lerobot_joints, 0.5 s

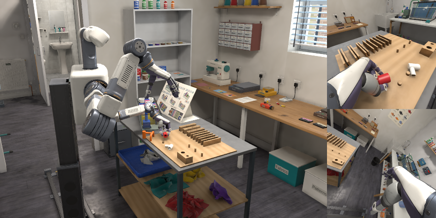R joints 132 96 -75 123 -79 107 -151, 319 -421 526, 0 0 -100, 100 0 0, 96, tips 15 -12 123, 21 106 124, 4 106 125, -13 107 122, -28 104 102. L joints 4 21 3 95 57 -67 -4, 512 228 47, -10 -54 -84, -99 17 1, 13, tips 15 -26 124, 15 -64 125, 6 -44 71, -10 -40 62, -21 -39 56. Torso joints 832. Base. Camera 30 -1564 869, 24 91 -33, 97 -26 -1
{"right_j1.pos": 132.4, "right_j2.pos": 96.1, "right_j3.pos": -74.8, "right_j4.pos": 123.1, "right_j5.pos": -78.9, "right_j6.pos": 107.5, "right_j7.pos": -151.3, "right_grip.pos": 100, "right_thumb_x.pos": 15.0, "right_thumb_y.pos": -12.1, "right_thumb_z.pos": 123.1, "right_index_x.pos": 21.1, "right_index_y.pos": 105.7, "right_index_z.pos": 124.2, "right_middle_x.pos": 4.0, "right_middle_y.pos": 106.3, "right_middle_z.pos": 125.3, "right_ring_x.pos": -12.5, "right_ring_y.pos": 106.7, "right_ring_z.pos": 121.6, "right_little_x.pos": -28.1, "right_little_y.pos": 104.4, "right_little_z.pos": 102.2, "left_j1.pos": 3.9, "left_j2.pos": 21.1, "left_j3.pos": 3.2, "left_j4.pos": 94.9, "left_j5.pos": 56.9, "left_j6.pos": -67.3, "left_j7.pos": -3.8, "left_grip.pos": 14, "left_thumb_x.pos": 15.0, "left_thumb_y.pos": -25.8, "left_thumb_z.pos": 124.2, "left_index_x.pos": 15.1, "left_index_y.pos": -63.9, "left_index_z.pos": 125.2, "left_middle_x.pos": 6.1, "left_middle_y.pos": -44.2, "left_middle_z.pos": 70.8, "left_ring_x.pos": -9.6, "left_ring_y.pos": -40.1, "left_ring_z.pos": 62.3, "left_little_x.pos": -20.8, "left_little_y.pos": -39.2, "left_little_z.pos": 56.4, "t1.pos": 832.2, "forward.pos": 0.0, "left.pos": 0.0, "turn_left.pos": 0.0}

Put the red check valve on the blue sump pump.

{"right_j1.pos": 132.4, "right_j2.pos": 96.1, "right_j3.pos": -74.8, "right_j4.pos": 123.1, "right_j5.pos": -78.9, "right_j6.pos": 107.5, "right_j7.pos": -151.3, "right_grip.pos": 100, "right_thumb_x.pos": 14.9, "right_thumb_y.pos": -12.0, "right_thumb_z.pos": 123.1, "right_index_x.pos": 21.1, "right_index_y.pos": 105.6, "right_index_z.pos": 124.2, "right_middle_x.pos": 3.9, "right_middle_y.pos": 106.3, "right_middle_z.pos": 125.3, "right_ring_x.pos": -12.6, "right_ring_y.pos": 106.7, "right_ring_z.pos": 121.6, "right_little_x.pos": -28.1, "right_little_y.pos": 104.3, "right_little_z.pos": 102.2, "left_j1.pos": 3.0, "left_j2.pos": 27.4, "left_j3.pos": 2.5, "left_j4.pos": 110.4, "left_j5.pos": 40.8, "left_j6.pos": -76.7, "left_j7.pos": 8.0, "left_grip.pos": 0, "left_thumb_x.pos": 17.0, "left_thumb_y.pos": -47.8, "left_thumb_z.pos": 117.3, "left_index_x.pos": 18.4, "left_index_y.pos": -43.0, "left_index_z.pos": 118.3, "left_middle_x.pos": 6.1, "left_middle_y.pos": -44.3, "left_middle_z.pos": 64.9, "left_ring_x.pos": -9.5, "left_ring_y.pos": -41.0, "left_ring_z.pos": 56.6, "left_little_x.pos": -21.1, "left_little_y.pos": -40.6, "left_little_z.pos": 52.2, "t1.pos": 832.2, "forward.pos": 0.0, "left.pos": 0.0, "turn_left.pos": 0.0}
